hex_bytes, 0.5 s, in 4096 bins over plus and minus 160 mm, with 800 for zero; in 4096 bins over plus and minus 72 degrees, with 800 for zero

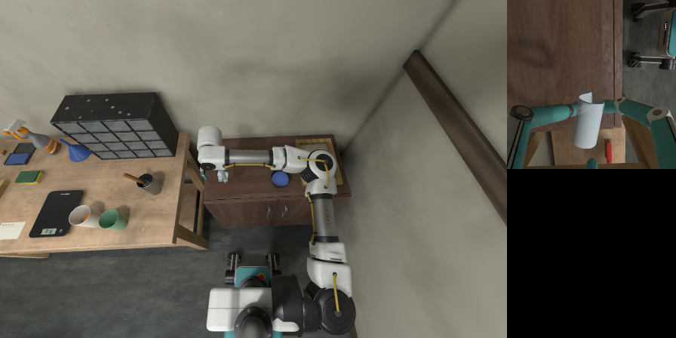R -149 801 376, 0 100 0, -50 0 -87, 48, tips 0 -7 200, 6 4 200, -66 39 200. Base. Head 0 62. Camera 1768, 0 89 46, 100 1 0

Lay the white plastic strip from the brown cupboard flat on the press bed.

7F2809802800800800BBC8008008008008008008008008001969EF859800800
